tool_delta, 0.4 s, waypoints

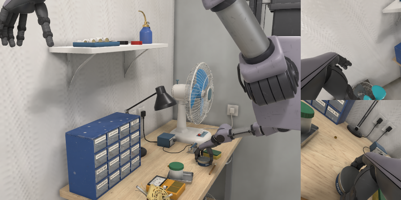R 308 708 1490, 0 100 0, -83 0 56, 64, tips 14 8 125, 24 87 126, 5 87 125, -14 82 122, -35 82 110. L -297 15 716, 0 100 0, 91 0 -42, 96, tips 15 12 123, 26 -105 124, 5 -106 125, -16 -106 122, -40 -102 103. Base. Camera 729, 0 23 97, 100 0 0

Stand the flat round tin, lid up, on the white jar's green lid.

R505502470500500499485t501516499i499486499m500496500r500499500l501498500 L500500500 B500500500
